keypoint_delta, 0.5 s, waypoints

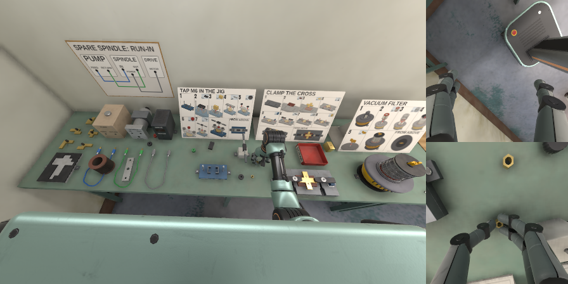R 256 731 336, 0 100 0, -96 0 28, 2, tips 0 -10 146, 12 9 147, -12 10 147. L -328 777 -2, 0 100 0, 75 0 -67, 126, tips 0 75 145, 12 -74 147, -12 -74 147. Base. Camera 1609, 0 84 54, 100 0 0

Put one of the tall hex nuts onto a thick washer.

R507469495499499502507499497t500504499i500497499m500495498 L500500500 B500500500
